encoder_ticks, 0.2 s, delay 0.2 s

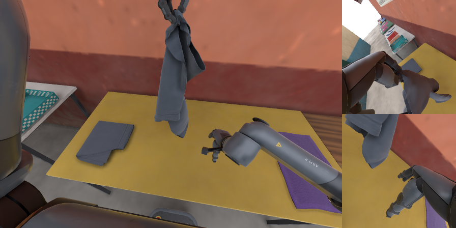R joints 16 61 -31 136 -150 82 -121, 417 -137 440, 0 -1 -100, 100 1 0, 96, tips 17 -10 123, 29 102 125, 6 104 125, -18 105 121. L joints 145 25 -120 61 129 -115 127, 567 63 876, -1 0 -100, -4 -100 0, 0, tips 16 -43 122, 24 -58 125, 6 -57 124, -13 -51 121. Torso joints 821. Base. Head 9 49. Camera 128 12 962, 65 10 -75, 15 -99 0
2231,2740,1699,3599,336,2978,666,96,17,-10,123,29,102,125,6,104,125,-18,105,121,3693,2332,681,2739,3516,737,3489,0,16,-43,122,24,-58,125,6,-57,124,-13,-51,121,821,0,0,2048,2146,2602

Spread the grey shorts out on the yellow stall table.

2231,2740,1698,3600,336,2979,666,96,17,-11,123,29,103,125,6,103,125,-18,104,121,3694,2332,681,2739,3516,737,3490,0,20,-66,110,23,-39,117,6,-48,120,-13,-51,121,821,0,0,2048,2147,2601
